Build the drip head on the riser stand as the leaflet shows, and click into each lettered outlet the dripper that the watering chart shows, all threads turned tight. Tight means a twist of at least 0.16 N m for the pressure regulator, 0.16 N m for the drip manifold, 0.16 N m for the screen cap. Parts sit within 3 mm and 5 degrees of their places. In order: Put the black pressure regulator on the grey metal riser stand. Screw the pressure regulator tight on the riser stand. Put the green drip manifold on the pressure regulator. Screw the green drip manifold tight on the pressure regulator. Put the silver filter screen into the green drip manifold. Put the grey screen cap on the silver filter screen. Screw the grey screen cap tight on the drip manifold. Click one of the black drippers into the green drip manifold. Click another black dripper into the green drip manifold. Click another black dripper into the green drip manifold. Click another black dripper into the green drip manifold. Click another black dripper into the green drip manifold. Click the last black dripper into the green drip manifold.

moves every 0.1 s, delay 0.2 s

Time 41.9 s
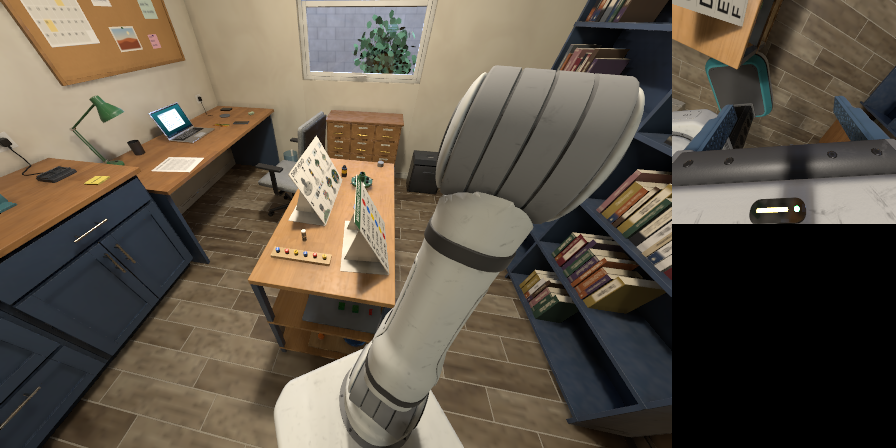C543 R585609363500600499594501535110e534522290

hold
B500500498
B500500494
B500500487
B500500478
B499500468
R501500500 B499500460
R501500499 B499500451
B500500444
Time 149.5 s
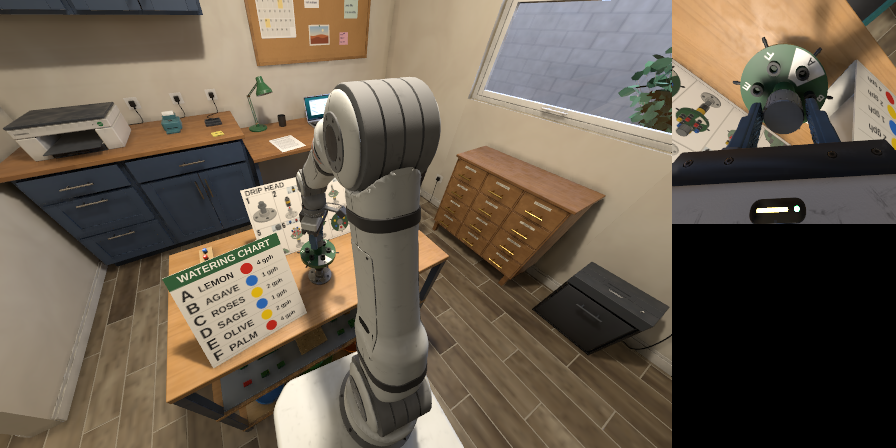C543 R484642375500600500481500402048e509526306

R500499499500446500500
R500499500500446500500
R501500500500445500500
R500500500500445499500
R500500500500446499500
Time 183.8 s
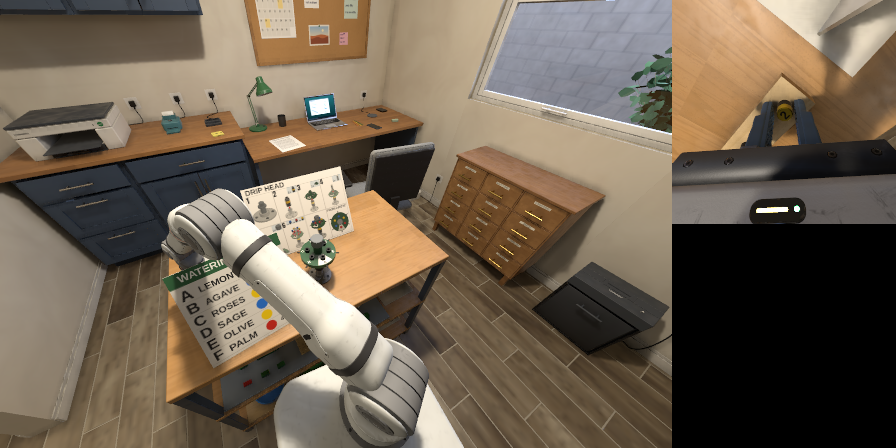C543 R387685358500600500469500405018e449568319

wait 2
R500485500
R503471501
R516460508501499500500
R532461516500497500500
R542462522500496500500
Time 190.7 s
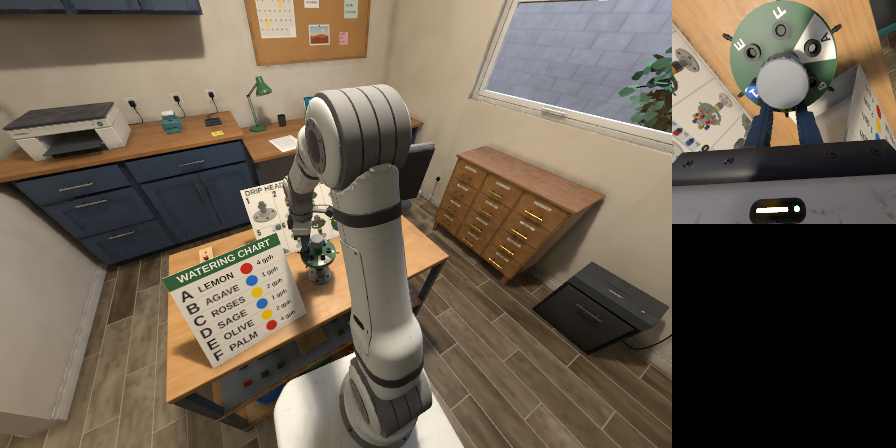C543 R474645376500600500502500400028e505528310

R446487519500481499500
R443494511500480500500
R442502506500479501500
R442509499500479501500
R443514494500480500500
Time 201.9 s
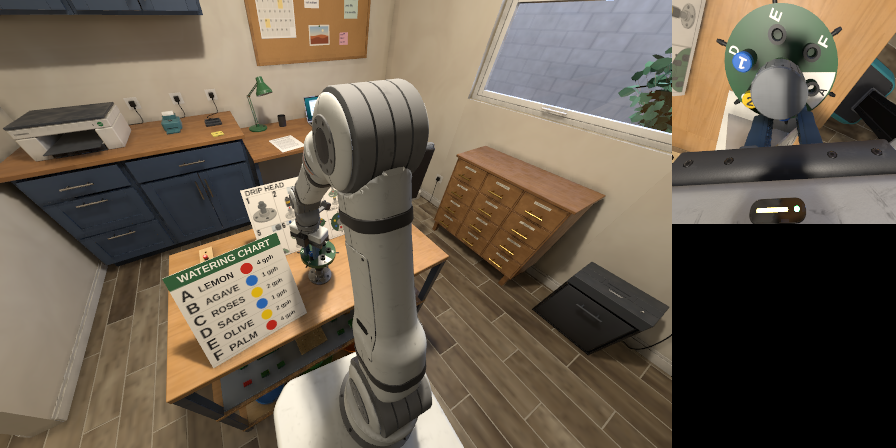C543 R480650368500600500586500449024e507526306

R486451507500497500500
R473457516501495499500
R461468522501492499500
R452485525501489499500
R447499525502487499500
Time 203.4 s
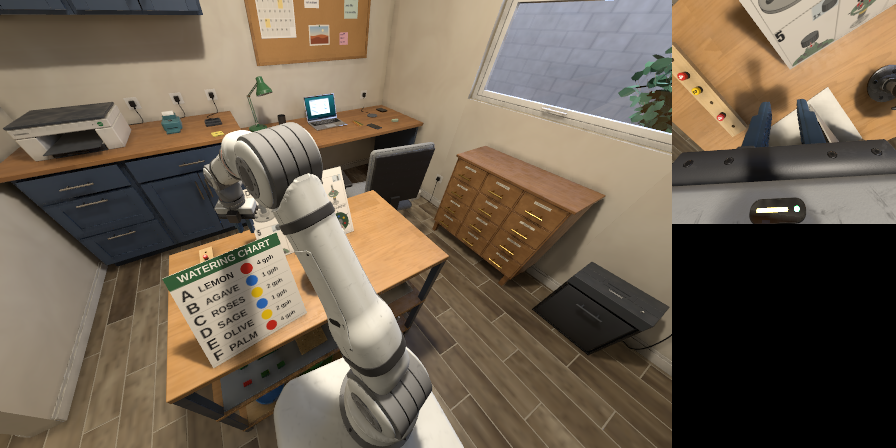C543 R421642387500600509600499501028e478543320

R447528504502487501500
R447529504503488501500
R448530505502489501500
R449532506502490501500
R450534506502491501500
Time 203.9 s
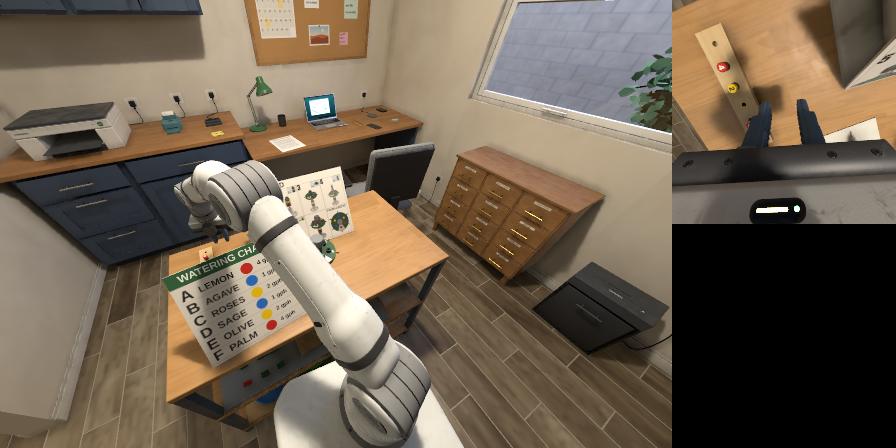C543 R394656390498599512597499525028e460561326

R454535506502493501500
R465534505501495501500
R477530505500497501500
R488519503
R496507501501499501500
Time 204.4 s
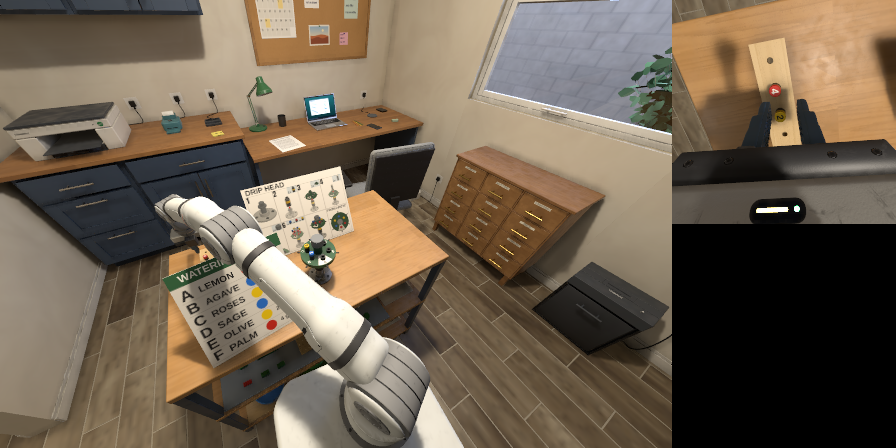C543 R371672392496599514592499538028e445588330

hold
hold
hold
R501509502
R502516503
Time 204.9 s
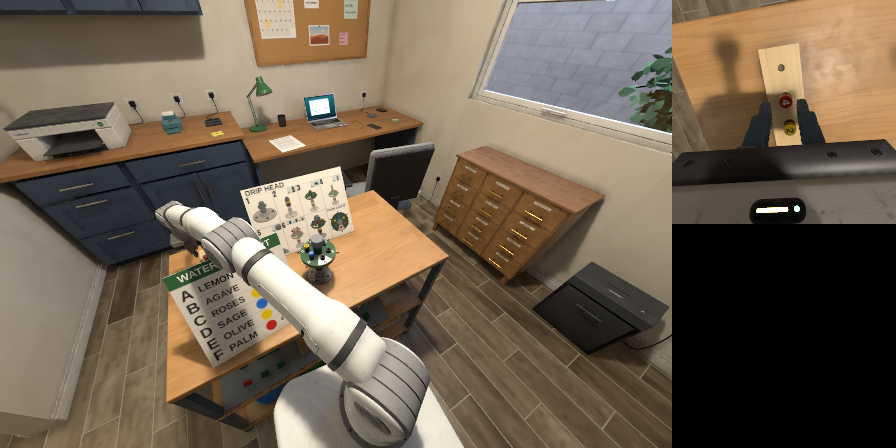C543 R368677393494599514592499540028e443594331

R502521503
R500517501
R500510499
hold
R500500500
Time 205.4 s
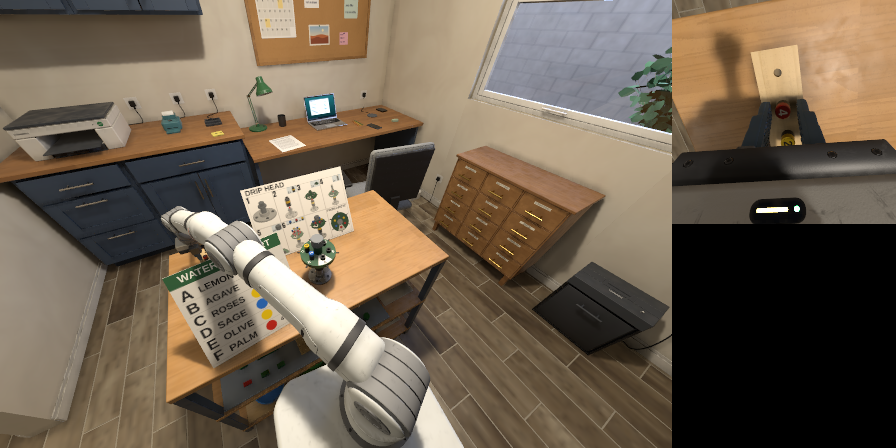C543 R369684394494599514592500540028e443599332

hold
hold
R501500500500500500483
hold
hold
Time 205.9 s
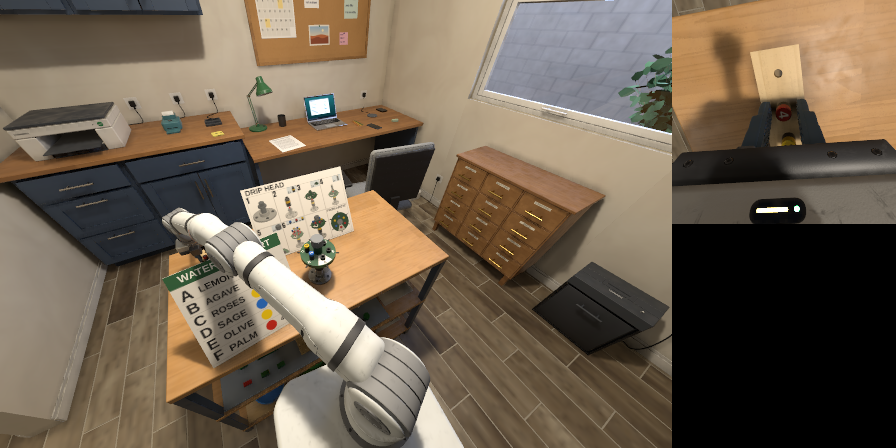C543 R368685394494599514592500540028e443599332

hold
hold
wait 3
R500486499
R502473499
R515462500
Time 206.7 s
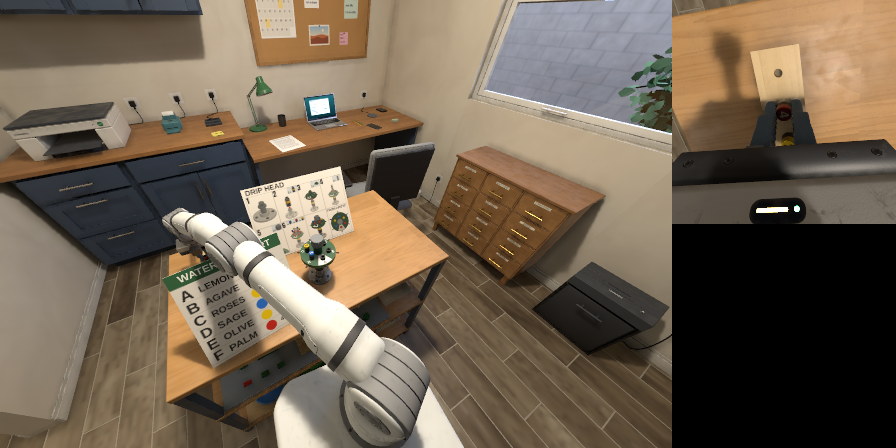C543 R369685394494599514592500540016e443599332

R532462501499499500500
R544463501
R548465500500499500500
R548468499500499499500
R549469500500499499500
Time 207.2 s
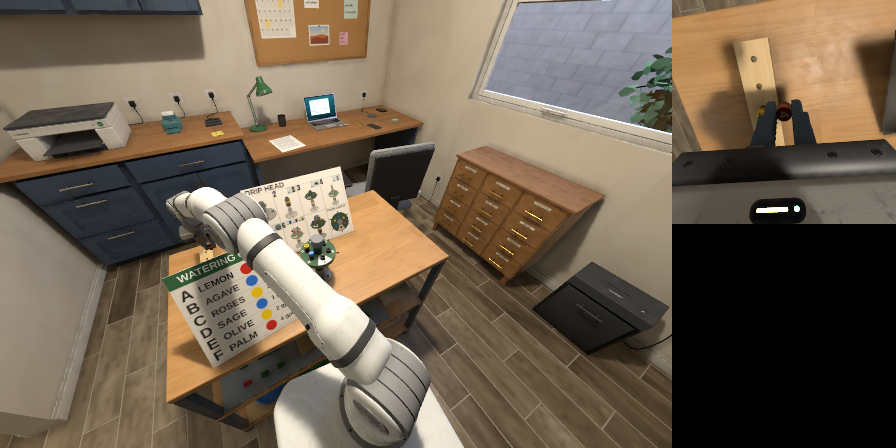C543 R381667394493599514591501541016e450578331

R550471499
R551472499
R551473497500499499500
R551473497
R552474495500499500500
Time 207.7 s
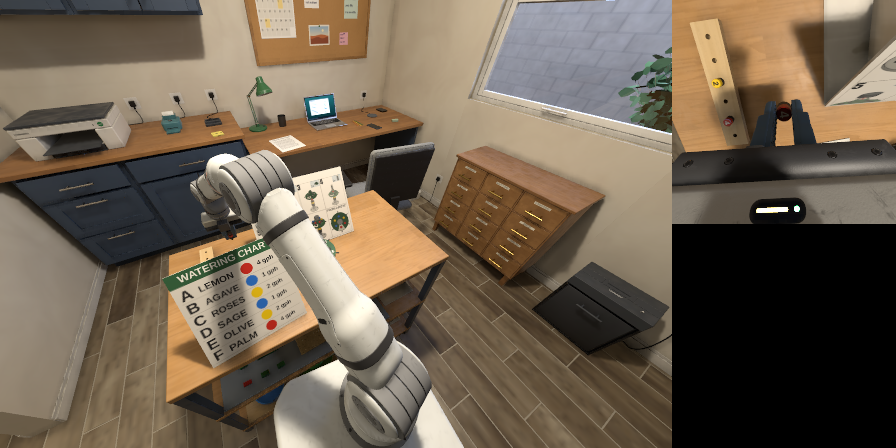C543 R406652393493599514591500542016e467554326

R552475494499499500500
R552476492
R551476492500499499500
R551476490500499499500
R552477487500499499500
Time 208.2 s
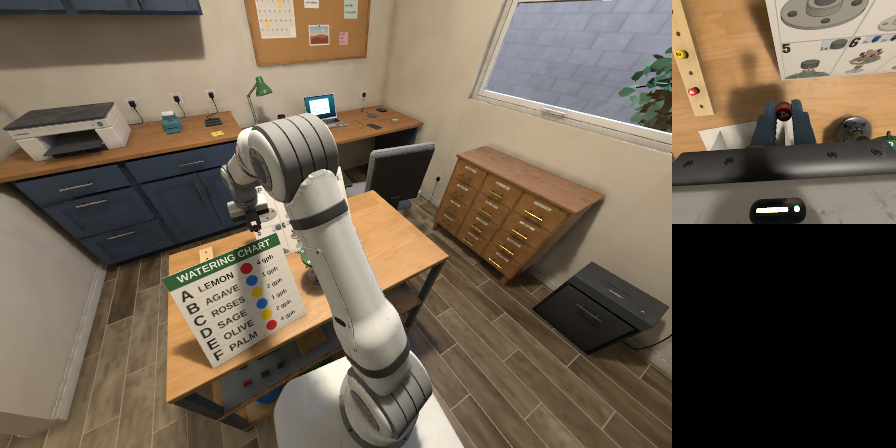C543 R433640390493599513590501544016e485538318

R552478485
R551479483500499499500
R550480482
R550482480499498499500
R551486478
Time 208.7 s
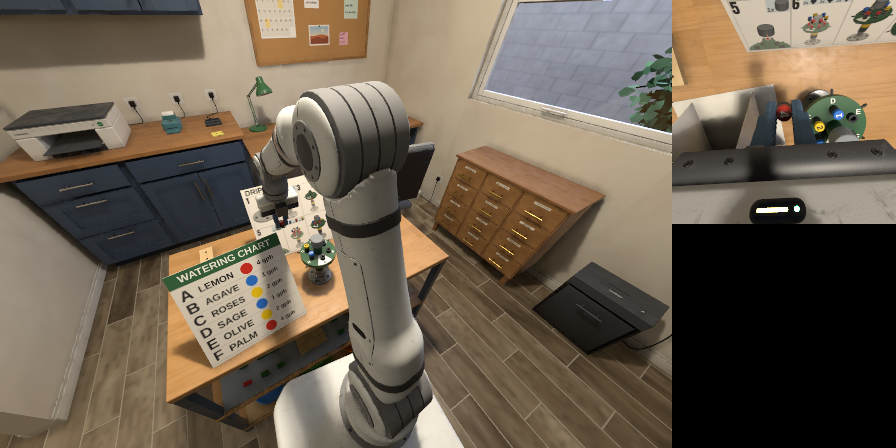C543 R458628383493599514589500546016e502527305

R551493476500499500500
R547508477500499500500
R540524480500498499500
R527540486
R516547492500499499500
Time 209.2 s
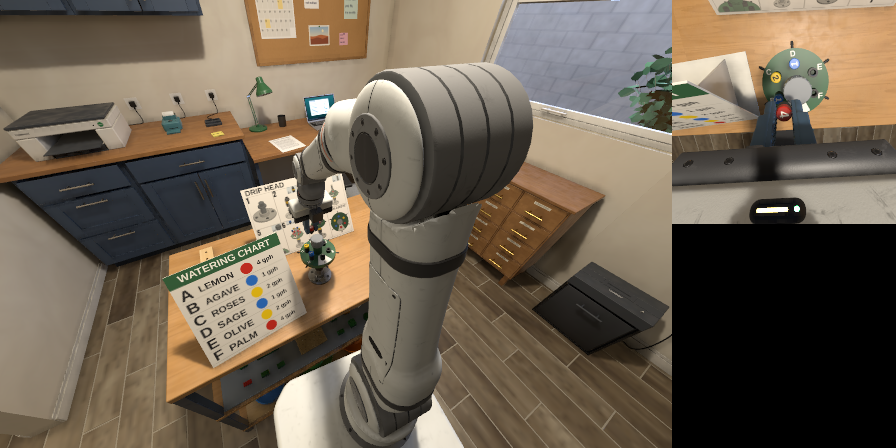C543 R483626371492599513588501548016e515521289

R507543497
R502533499
R500518500
hold
R500500500
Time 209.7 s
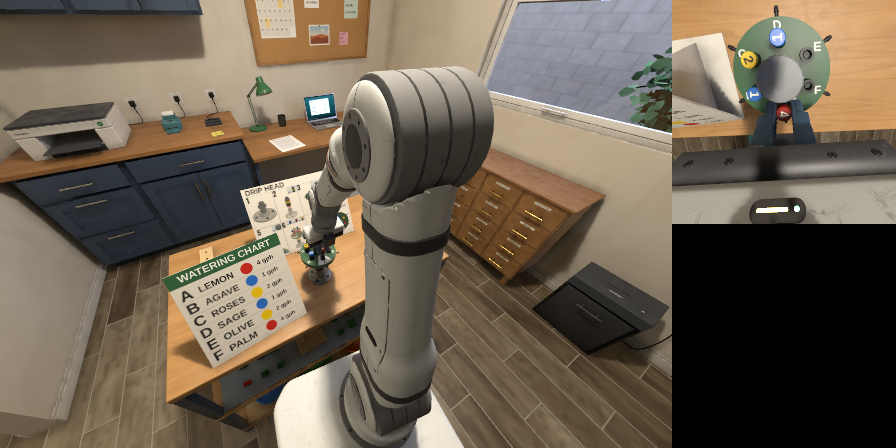C543 R489646368493599513587500549016e514522296

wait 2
R500501500
R500502500
R500504500
R500505500
R500506500
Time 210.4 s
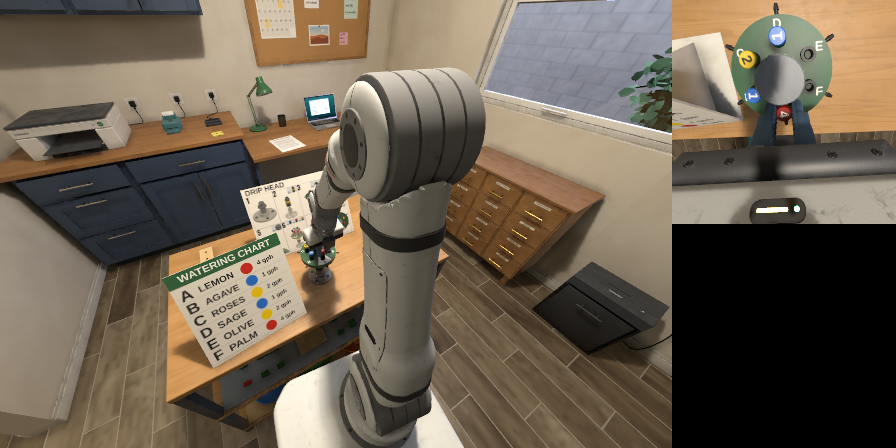C543 R489647368493599513587500549016e514523297

R500506500
R500506500
R500506500
R500506500
R500508500
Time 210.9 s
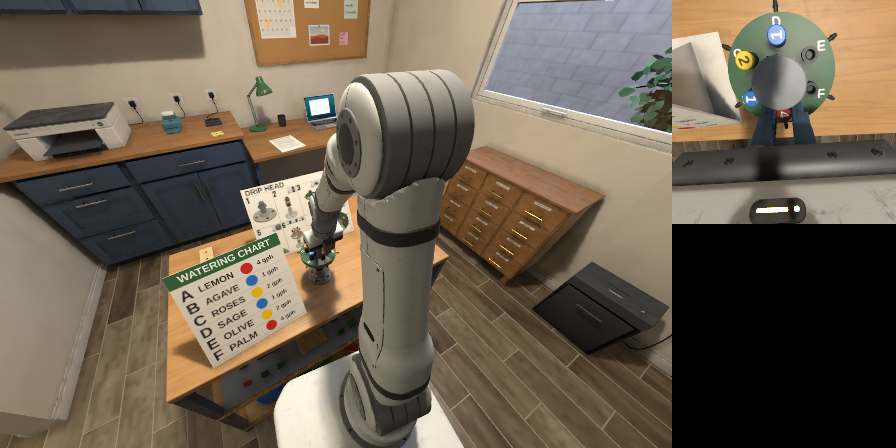C543 R489650368493599513587500549016e513523300

R500509500
hold
hold
R500504500
R500500500
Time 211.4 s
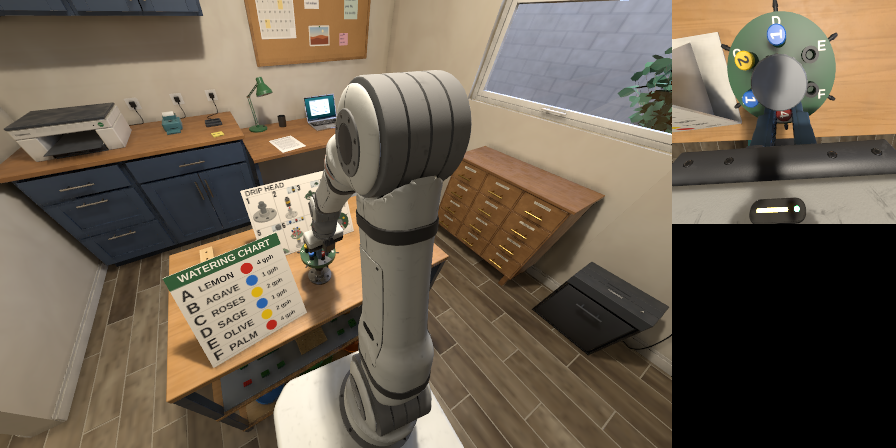C543 R489650368493599514587500549016e512524301

R500499500
hold
hold
R500499500500500500510
R500499500500500500508
hold
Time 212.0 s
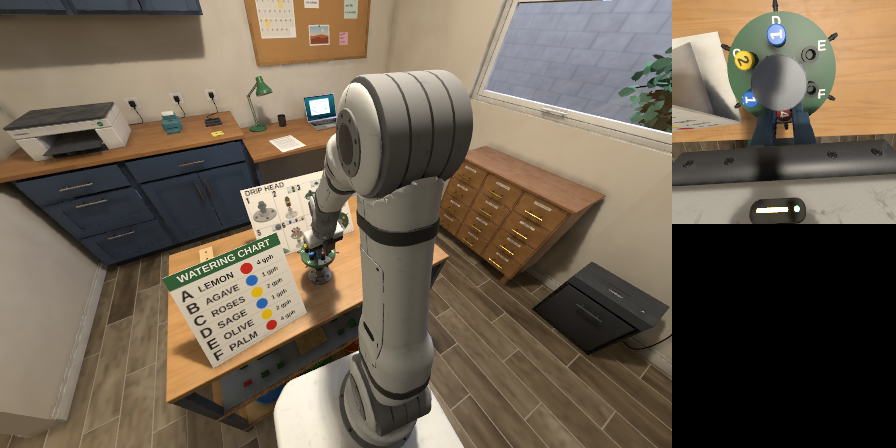C543 R489650368493599513587500549016e513523300

hold
hold
hold
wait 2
R500486499500500500504
R500470500
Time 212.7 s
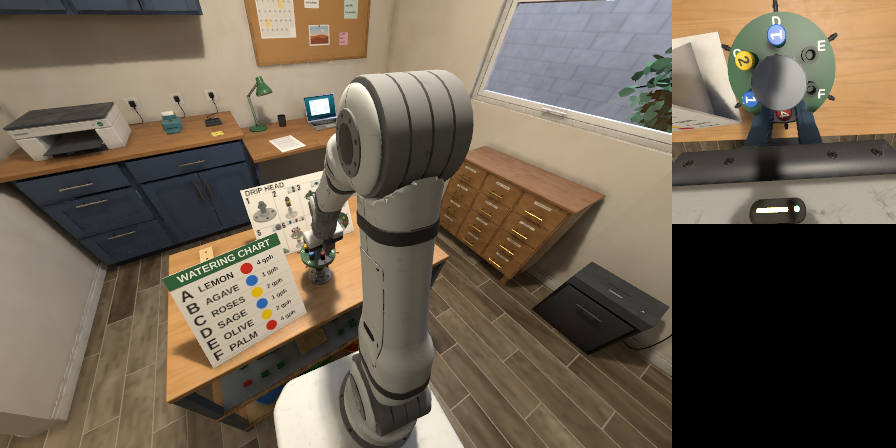C543 R489650368493599513587500549024e513523300

R497454500500499500500
R492447501499498500500
R482446504499497500500
R473450506499495500500
R462460508499493499500
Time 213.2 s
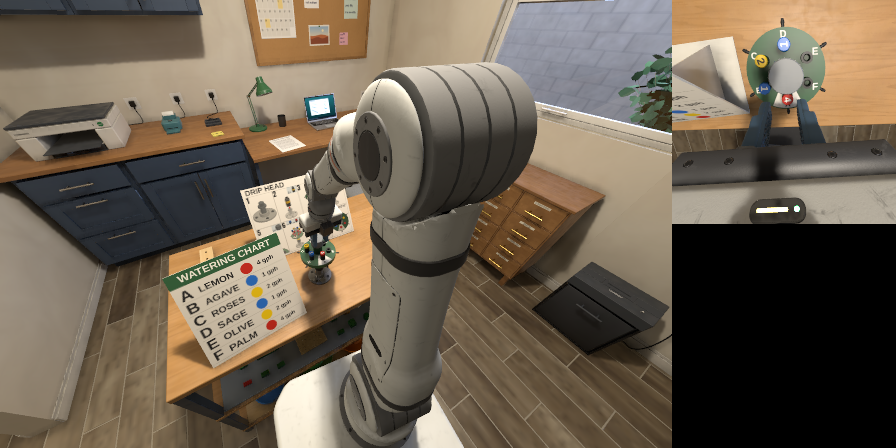C543 R487631368493599513586500551028e516521289

R453471510498491499500
R446485511498489499500
R443496512498487499500
R443507511498487499500
R443514509498487498500
